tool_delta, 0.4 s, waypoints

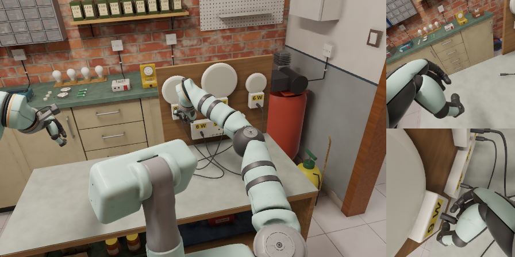R -83 512 983, -67 55 50, 70 70 15, 14, tips 14 21 90, 14 57 91, 5 38 61. L -389 399 662, 35 93 15, 39 0 -92, 13, tips 14 -22 90, 14 -57 91, 5 -36 62. Base. Camera 677, -3 50 87, 100 6 0

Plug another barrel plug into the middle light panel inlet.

R499500492500500500499t500500500i499500500m500499504 L500500500500500500501t500500500i500499500m500500500 B500500500
